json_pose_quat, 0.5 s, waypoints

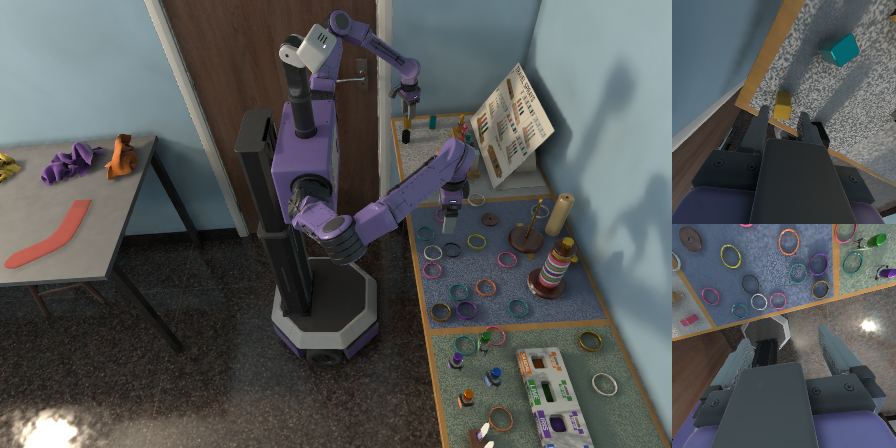R 450 -270 314, 0 0 -100, 0 -100 0, 94. L 398 505 77, 1 0 -100, 44 -90 0, 42. Base. Camera 268 -1084 1263, -10 64 -77, 100 5 -9
{"right": {"position": [0.450, -0.270, 0.314], "rotation": [0.001, -1.000, 0.000, 0.000], "gripper": 0.094}, "left": {"position": [0.398, 0.505, 0.077], "rotation": [0.002, 0.974, 0.228, 0.003], "gripper": 0.042}, "base": [0.000, 0.000, 0.000]}

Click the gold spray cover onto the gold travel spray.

{"right": {"position": [0.450, -0.270, 0.313]}, "left": {"position": [0.396, 0.508, 0.071], "rotation": [-0.001, 0.973, 0.229, 0.002]}}
